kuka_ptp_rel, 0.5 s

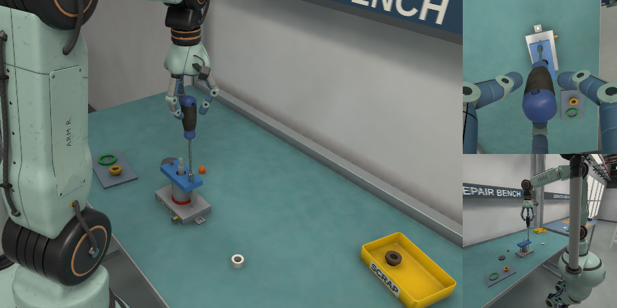R joints -25 -5 106 -4 72 -109, 339 147 1173, 0 0 -100, -70 71 0, 44, tips 0 -30 147, 26 15 147, -26 15 146. Torso joints 278. Base. Camera -145 -513 1591, 57 61 -55, 74 -67 3

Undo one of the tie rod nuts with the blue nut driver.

PTP_REL {A1 -0.03, A2 0.09, A3 -0.11, A4 -0.05, A5 0.20, A6 59.51}
GRIP(43.4)
